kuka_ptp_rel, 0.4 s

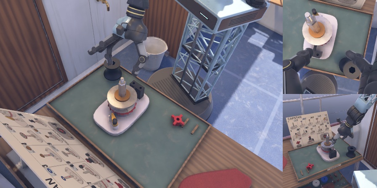R joints 16 29 39 134 70 -10 1, 595 217 171, 37 26 -89, 55 -83 -1, 85, tips 0 -55 176, 30 124 158, 0 53 178, -30 124 157. Torso joints 585. Camera 819 709 699, -33 -51 -79, -88 47 7

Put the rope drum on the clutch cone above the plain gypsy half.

PTP_REL {A1 11.24, A2 3.74, A3 1.18, A4 3.98, A5 -27.12, A6 -1.32, A7 16.90}
GRIP(85.3)
SET_index({index_x 0.0, index_y 0.7, index_z -1.0})
